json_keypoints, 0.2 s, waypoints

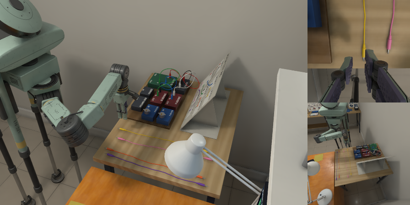R 502 209 103, 1 1 -100, 21 -98 -1, 21. Base. Camera 1243 -664 1059, -43 66 -61, 84 54 0
{"arm": {"points": [500.0, 207.8, 223.3, 497.4, 228.7, 103.4, 505.9, 188.7, 103.2]}, "base": [0.0, 0.0, 0.000]}

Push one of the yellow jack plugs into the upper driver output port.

{"arm": {"points": [502.9, 198.7, 185.3, 499.1, 218.1, 65.2, 507.6, 178.1, 65.4]}, "base": [-0.1, -0.1, 0.000]}
